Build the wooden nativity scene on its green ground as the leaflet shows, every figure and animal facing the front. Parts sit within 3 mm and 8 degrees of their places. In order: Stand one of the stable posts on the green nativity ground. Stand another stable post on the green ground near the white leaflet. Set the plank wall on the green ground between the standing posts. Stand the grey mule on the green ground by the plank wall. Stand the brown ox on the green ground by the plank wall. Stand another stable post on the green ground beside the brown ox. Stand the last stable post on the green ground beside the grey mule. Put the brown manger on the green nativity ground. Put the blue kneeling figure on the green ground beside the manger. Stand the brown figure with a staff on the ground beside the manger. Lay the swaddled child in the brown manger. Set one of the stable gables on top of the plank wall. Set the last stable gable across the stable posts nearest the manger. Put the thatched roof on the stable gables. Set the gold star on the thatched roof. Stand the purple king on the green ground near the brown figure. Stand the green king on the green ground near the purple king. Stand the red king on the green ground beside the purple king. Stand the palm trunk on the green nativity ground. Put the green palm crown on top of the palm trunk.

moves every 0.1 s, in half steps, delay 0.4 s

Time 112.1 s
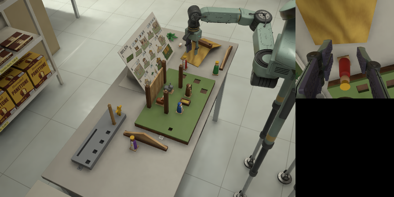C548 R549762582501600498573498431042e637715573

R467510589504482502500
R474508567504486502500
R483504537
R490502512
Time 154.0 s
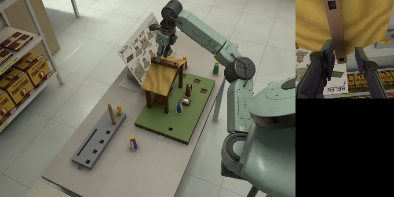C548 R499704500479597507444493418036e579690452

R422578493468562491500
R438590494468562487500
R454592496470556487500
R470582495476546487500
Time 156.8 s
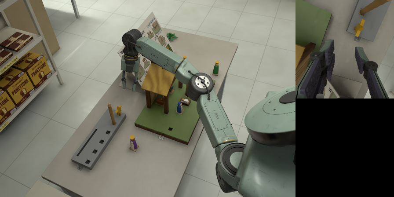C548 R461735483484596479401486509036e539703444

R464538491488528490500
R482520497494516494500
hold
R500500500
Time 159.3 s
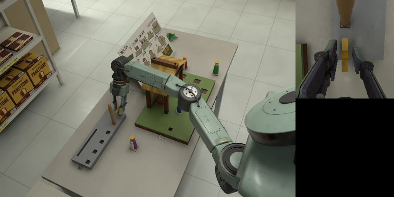C548 R444766473485594469410500544022e529719444

hold
hold
hold
hold
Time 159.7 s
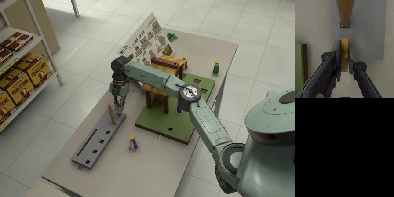C548 R444766473485594469410500544010e529719444

R500474500
R500450498
R506434494
R513436486
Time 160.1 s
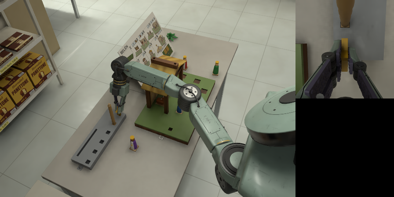C548 R444766473485594469410500544009e529719444

R531432465
R548430442
R555424426
R553426418498498500500
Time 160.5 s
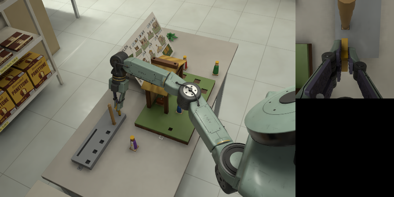C548 R445757473485594470410500544009e529715443

R549430412
R549430408
R549428406
R549432408
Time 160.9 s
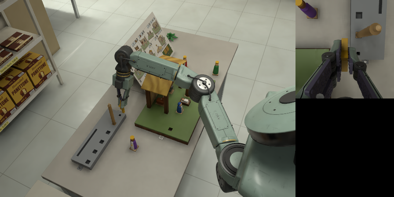C548 R453742462485594471410499544009e544706446

R549432406
R549430404
R547432406e530476487
R545436410e516494495
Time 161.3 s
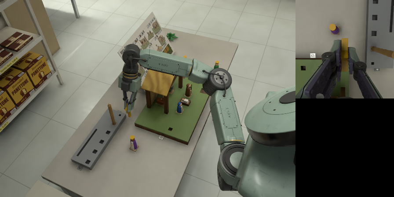C548 R464727442485594471410499544009e557697445

R537446429e510496498
R526460449
R513480472
R504494490
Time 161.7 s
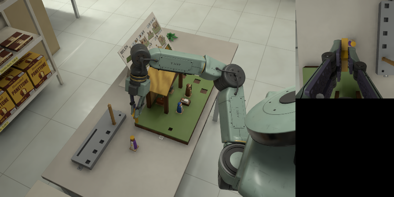C548 R474713422485594471410499544009e567689441

hold
hold
B500499500
B500496500
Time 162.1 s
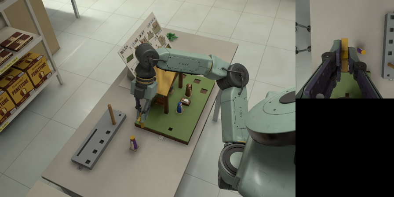C548 R480704411485594470410500543009e569688440

B499492500
B498487500
B498483500
B498479500
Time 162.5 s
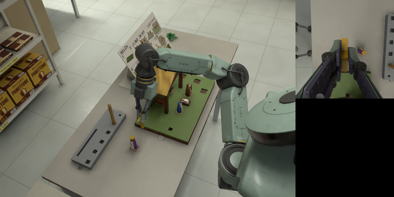C548 R480704411485594469410500543009e569688440

B498476500
B497473500
B496469500
B496466500
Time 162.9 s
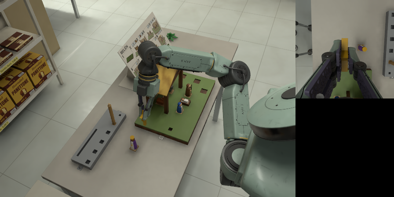C548 R483704415485594470410500543009e571688444

B496464500
B496461500
B496460500
B495457500
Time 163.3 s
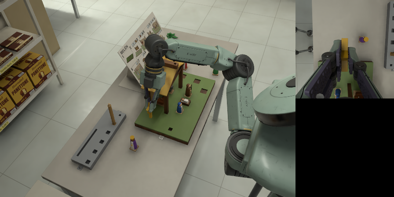C548 R489704425485594470410500543009e578688454

B495457499
B495455500
B495455500
B495456500
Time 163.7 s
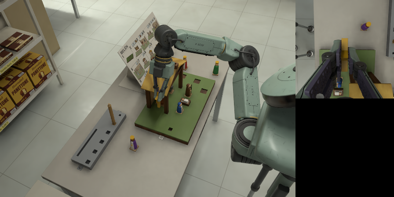C548 R498704439485594470410500543009e587688468

B495457500
B495457500
B496459500
B496461500
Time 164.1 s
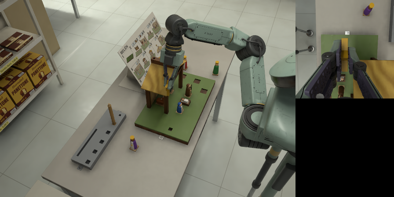C548 R509704455485594469410500543009e598688484

B496462500
B496465500
B496468499
B497472499
